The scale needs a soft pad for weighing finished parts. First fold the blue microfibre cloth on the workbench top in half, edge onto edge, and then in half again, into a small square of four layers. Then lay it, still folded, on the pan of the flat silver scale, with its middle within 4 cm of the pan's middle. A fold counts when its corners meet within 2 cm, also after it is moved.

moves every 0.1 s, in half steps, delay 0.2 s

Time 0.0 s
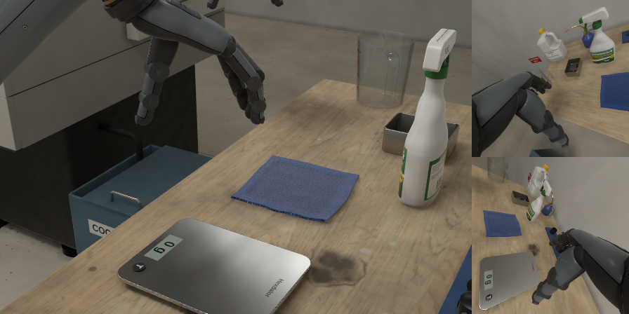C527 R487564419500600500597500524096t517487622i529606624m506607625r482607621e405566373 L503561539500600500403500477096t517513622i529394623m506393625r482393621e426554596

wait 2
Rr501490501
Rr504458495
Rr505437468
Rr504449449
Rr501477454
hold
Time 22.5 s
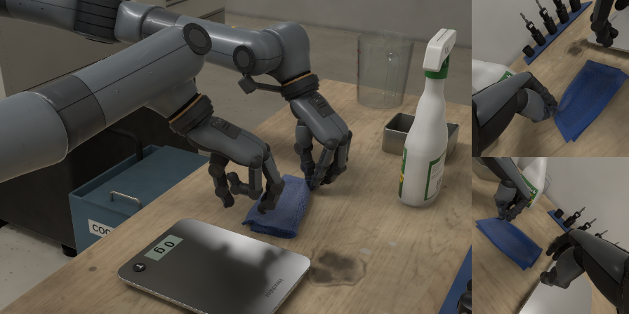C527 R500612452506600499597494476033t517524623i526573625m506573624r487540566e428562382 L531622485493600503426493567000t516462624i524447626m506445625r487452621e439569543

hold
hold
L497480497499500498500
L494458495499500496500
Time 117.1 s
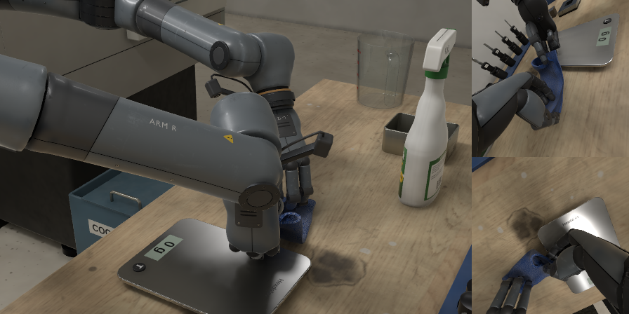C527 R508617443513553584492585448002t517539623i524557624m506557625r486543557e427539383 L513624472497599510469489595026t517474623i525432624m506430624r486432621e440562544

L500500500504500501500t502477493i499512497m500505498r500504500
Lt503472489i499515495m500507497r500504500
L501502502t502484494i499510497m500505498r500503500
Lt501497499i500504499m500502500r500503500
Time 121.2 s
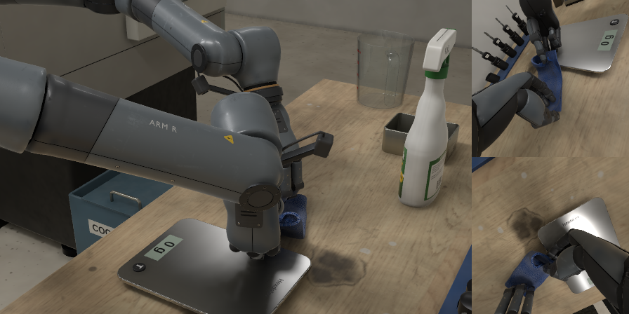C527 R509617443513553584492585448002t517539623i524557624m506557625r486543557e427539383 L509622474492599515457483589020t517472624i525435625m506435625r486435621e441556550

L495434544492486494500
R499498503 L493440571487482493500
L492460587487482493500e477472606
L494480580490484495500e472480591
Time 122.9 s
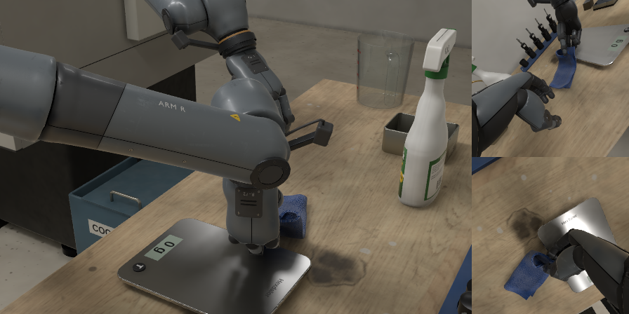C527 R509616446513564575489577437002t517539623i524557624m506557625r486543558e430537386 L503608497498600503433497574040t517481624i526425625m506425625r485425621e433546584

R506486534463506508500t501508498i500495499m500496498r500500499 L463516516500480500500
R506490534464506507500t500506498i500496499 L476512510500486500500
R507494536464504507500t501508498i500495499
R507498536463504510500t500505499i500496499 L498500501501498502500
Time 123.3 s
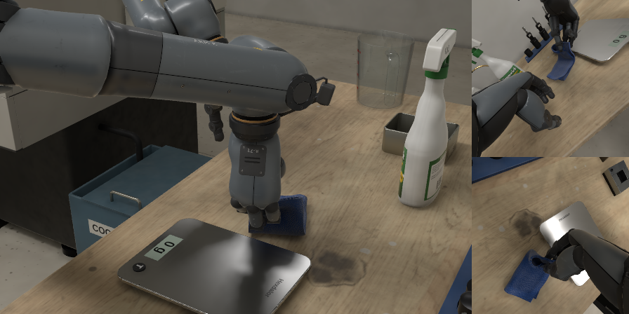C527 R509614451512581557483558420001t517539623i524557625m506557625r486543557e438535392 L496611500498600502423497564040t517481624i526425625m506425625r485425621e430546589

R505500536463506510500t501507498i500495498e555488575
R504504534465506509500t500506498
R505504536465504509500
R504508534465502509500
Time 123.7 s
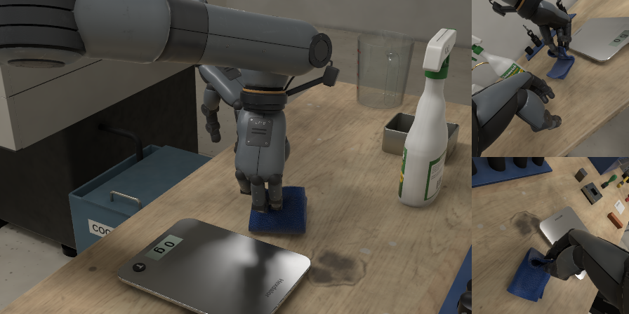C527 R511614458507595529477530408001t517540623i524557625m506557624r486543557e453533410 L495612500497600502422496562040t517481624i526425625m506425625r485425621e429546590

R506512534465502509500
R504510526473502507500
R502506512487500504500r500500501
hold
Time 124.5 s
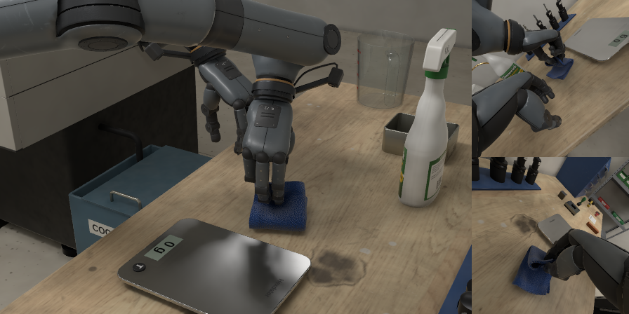C527 R512617464501600503474504403001t517540623i524557624m506557624r486543557e461536429 L495612500497600502422496562040t517481624i526425625m506425625r485425621e429546590

L501502502
R500500500
hold
hold
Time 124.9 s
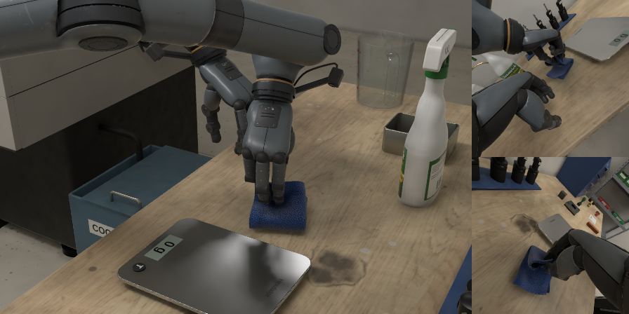C527 R512617464501600504474504403001t517540623i524557624m506557624r486543557e461536428 L496612500497600502422496562040t517481624i526425625m506425625r485425621e429546590

R504506511486498502500
R505512522473496507500
R503514524471496507500t501506498m500495498
R502514520477496505500m500496498
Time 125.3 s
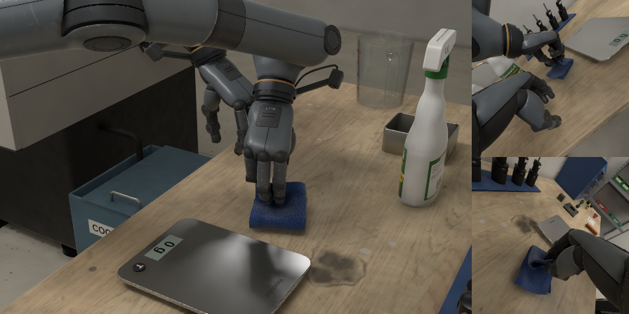C527 R512618466498600494476494403000t517540623i524557624m506557624r486543557e463538436 L495612500497600503422496562040t517481624i526425625m506425625r485425621e430547590

R502512512484496503500
R499508504490498501500
R498504501494500502500 L499498498
hold
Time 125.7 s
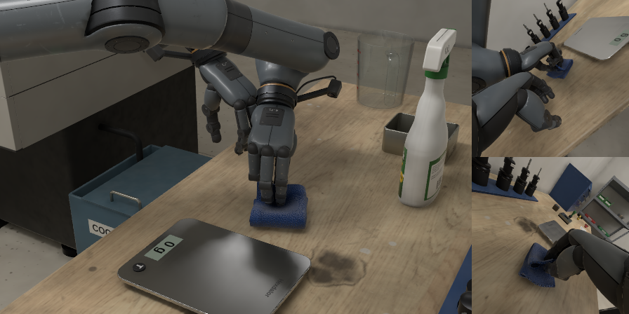C527 R513621469496598481479481404000t517540623i524557624m506557624r486543557e465541444 L496612501497600502422496562040t517481624i526425625m506425625r485425621e429547590

R501500502
hold
hold
R499500503508500498500i500496499m500496499
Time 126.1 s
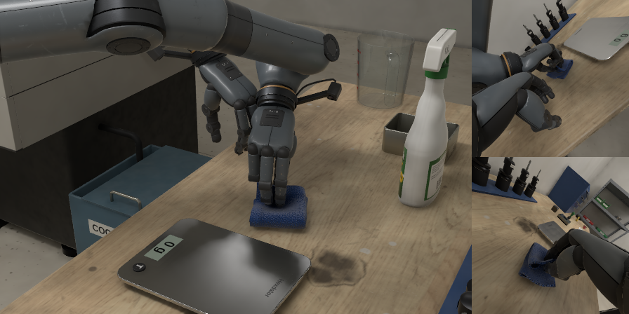C527 R513621469495598479479479405000t517540623i524557624m506557624r486543557e465543446 L496612500497600502422496562040t517481624i526425625m506425625r485425621e429546590

R500500506515500495500t500503499i500497499m500498499r500499502
R500498508518500496500t500494500i500504500m500504500r500499505
R501496510518500496500t500495501i500502500m500502500r500497507
R503496510515500495500t500490500i501508500m500508500r500498507
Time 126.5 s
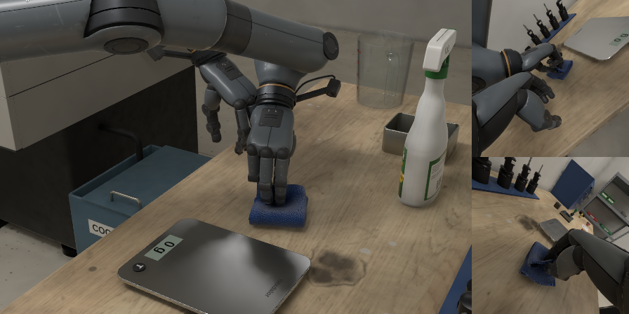C527 R513621470497599487478486403001t517539623i524557624m506557625r487542559e465542443 L496612500497600502422496562040t517481624i526425625m506425625r485425621e429546590

R504498511511500496500t500496500i500503500m500503500
R504498511510500499500t500493500i501507500m500507500
R501498510508500500500t500490500i501510500m500510500
Rt500485500i501515500m500515500
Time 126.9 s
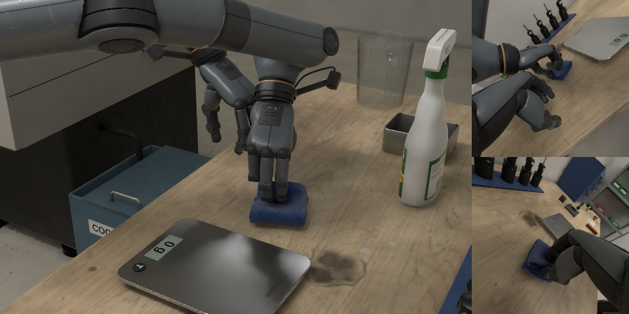C527 R514620473499600498478498402016t517531623i525563624m506563625r487540566e464540439 L496612500497600502422496562040t517481624i526425625m506425625r485425621e429546590

hold
hold
hold
hold
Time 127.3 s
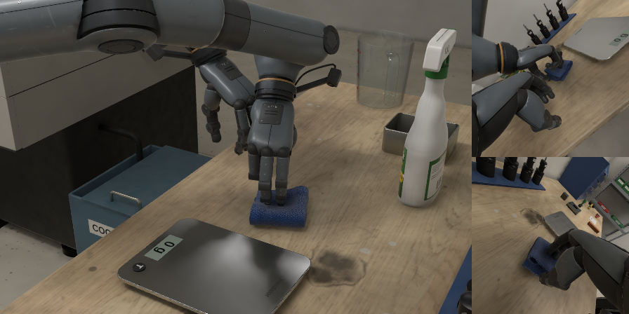C527 R514620474500600500478500402045t517517623i526578625m506578625r487540567e464540439 L496612500497600502422496562040t517481624i526425625m506425625r485425621e429546590

hold
hold
R499500498
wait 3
R499484498500498500500
R498468492500496500500t500503500i500498500m500497500
R491458478500494500500t500505500i500495500m500495500
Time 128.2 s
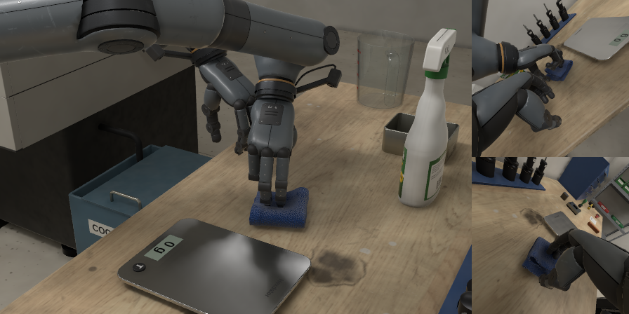C527 R513620473500600500478500402046t517516623i526578625m506578625r487540567e464539438 L496612500497600502422496562040t517481624i526425625m506425625r485425621e429546590

R486460462500492500500
R491474471t500505500i500498500
R496492489t501514498i500494499m500494498r500500498
Rt500502500i500499500m500498500r500501500
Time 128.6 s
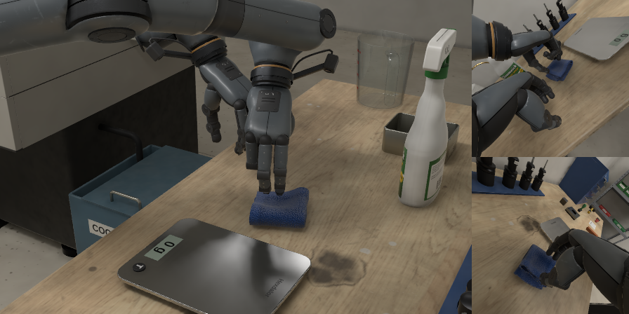C527 R512612469500600500483500402038t517520623i526574625m506574625r487540567e462534432 L496612501497600502422496562040t517481624i526425625m506425625r485425621e429546590

Rt500496500m500501500r500500501
Rm500503501r500500501
hold
R499516484506502498500
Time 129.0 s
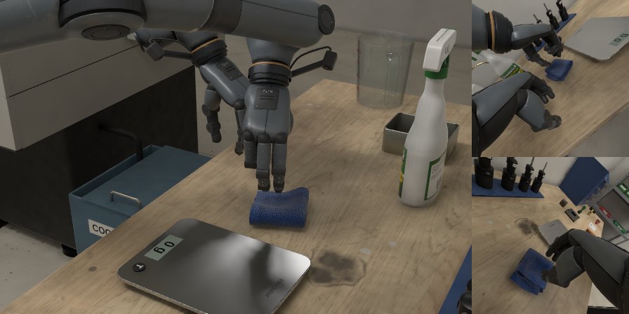C527 R512612468500600500483500401033t517523623i526572624m506572624r487540567e461533431 L496612501497600502422496562040t517481624i526425625m506425625r485425621e429546590

R501546458514506498500
R500556452514506498500
R500544473508504498500
R500528494
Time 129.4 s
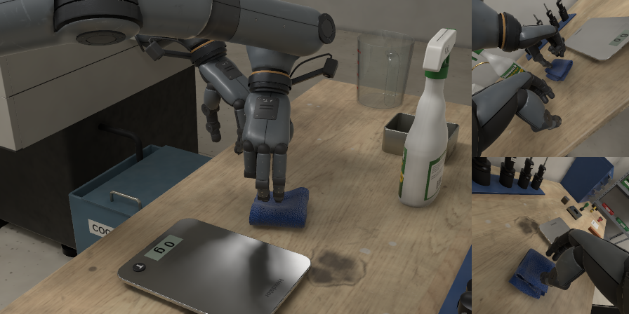C527 R512616464501600504481505402036t517520623i526573624m506573625r487540567e461535426 L496612501497600502422496562040t517481624i526425625m506425625r485425621e429546590

R499518504498500501500
R499512504
Rt500500501
hold
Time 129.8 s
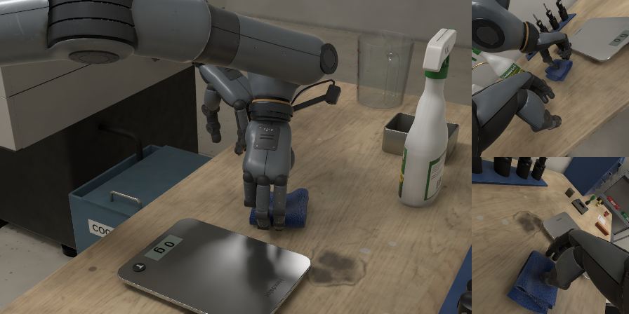C527 R512624461502600507479507402036t517521623i526573624m506573625r487540567e461538424 L496612501497600502422496562040t517481624i526425625m506425625r485425621e429546590

hold
hold
R501504502498500501500
Rt500503500i500498500m500497500
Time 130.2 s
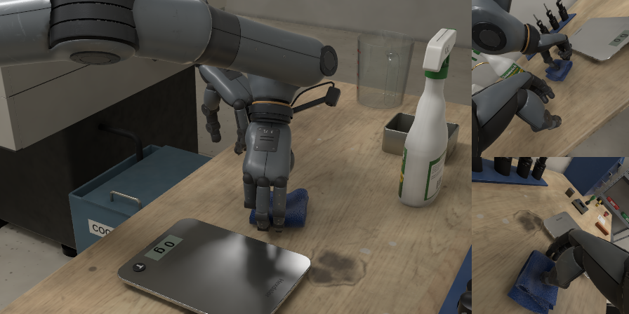C527 R512624460502600507479508402036t517521624i526573624m506573625r487540567e461538424 L496612500497600502422496562040t517481624i526425625m506425625r485425621e429546590

R501504502t500505499m500498499
R500504506502500499500t501513497i500494499m500494498r500500498
R500504506t500504500i500496500m500496500r500500501
R502504506502500499500t501507499m500497500r500500499
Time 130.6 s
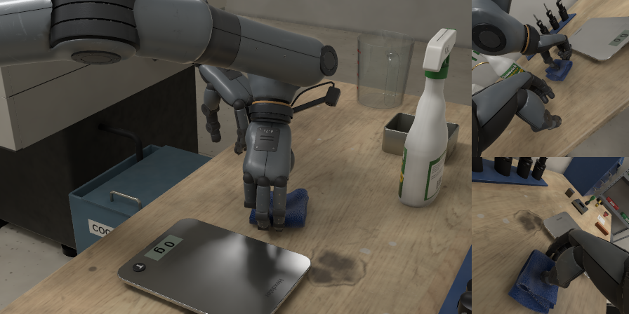C527 R512624461502600507479507402033t517522624i526571624m506571624r487540567e461539424 L496612500497600502422496562040t517481624i526425625m506425625r485425621e429546590

R502502506504500499500t502519495i499491498m500491498r500500498
R502502506t504532487i499483495m500484494
Rt504531486i499483494m500484493r500500497
R501502502t503524489i499485495m500487495r500500497
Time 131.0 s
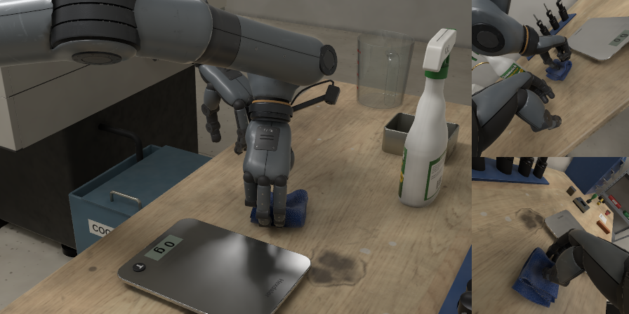C527 R512624463502600510480510403017t517533622i525566624m506566623r487540565e461539424 L496612500497600502422496562040t517481624i526425625m506425625r485425621e429547590

Rt503520491i499487496m500490496r500500497
Rt502516494i499489497m500491497r500500497
Rt502511496i499491498m500493498r500500497
R500502500
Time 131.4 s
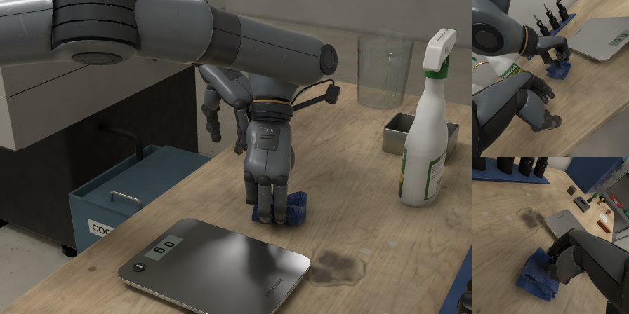C527 R512624463502599510479510403006t517540620i525562624m506561623r487540561e461539425 L496612500497600502422496562040t517481624i526425625m506425625r485425621e429547590

R499500498m500492498r500501498
R498492494r500501498
R497484490e493484492
R496478480502504499500t502513496i499491497r500501499
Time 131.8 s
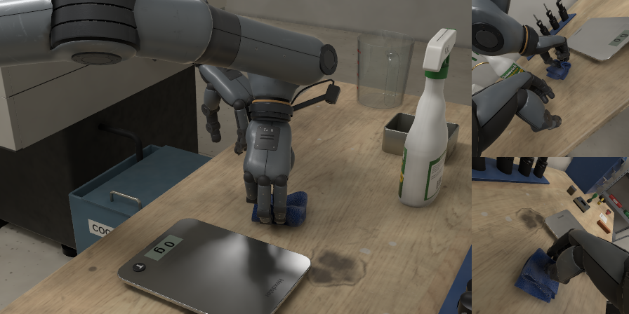C527 R512624462502599510479510403007t517538621i525562624m506560623r487541558e461538424 L496612500497600502422496562040t517481624i526425625m506425625r485425621e429547590

R493476471
R490480463501506502500m500493497r500501499
R490486463501506502500t502514495
R493492477500504500500
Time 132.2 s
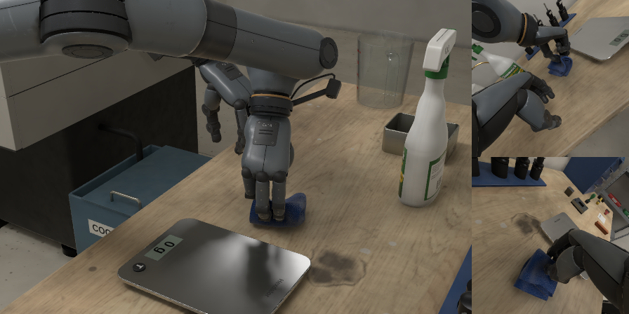C527 R511620459503599511478511403006t517538622i525561624m506560624r487542557e459535420 L496612501497600502422496562040t517481624i526425625m506425625r485425621e429547590

hold
hold
hold
R500500500
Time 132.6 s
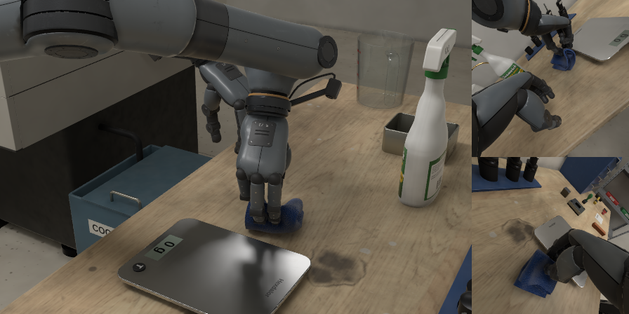C527 R510618453503599511475511404006t517538622i525562624m506560624r486542556e456534416 L496612500497600502422496562040t517481624i526425625m506425625r485425621e429547590

R499500496
R495494485500502500500
R489488472500504500500
R481486460500508500500
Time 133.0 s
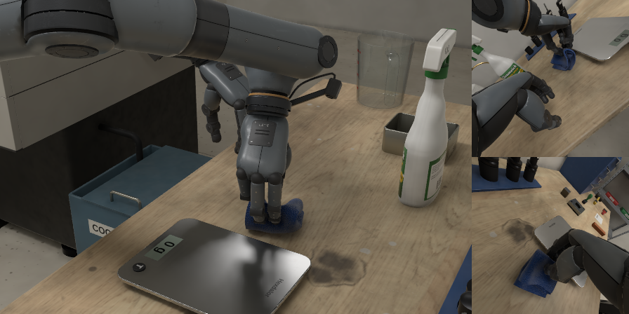C527 R510618453503599510475511404006t517538622i525562624m506560624r486542556e456534415 L496612500497600502422496562040t517481624i526425625m506425625r485425621e429547590

R477488453500510500500
R473494448498508501500
R470498444498508501500
R468502445501510502500
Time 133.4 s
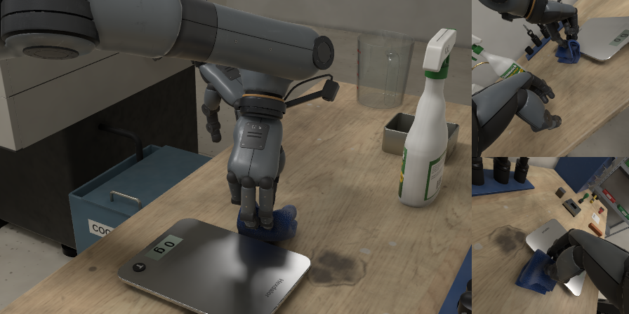C527 R506615444504599510469511405006t517538622i525561624m506560624r486542556e451532407 L496612500497600502422496562040t517481624i526425625m506425625r485425621e429547590

R466506446501510502500
R465510450500508500500m500492497
R469512455500506500500
R473512462498504501500
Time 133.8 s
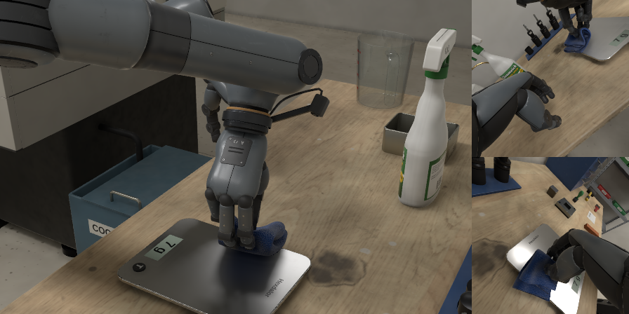C527 R500615433504599510464511407006t516538622i525561624m506560624r486542556e445532400 L496612500497600502422496562040t517481624i526425625m506425625r485425621e429547590

R480510469498504501500
R487510479i499491497
R489508487
R494506494
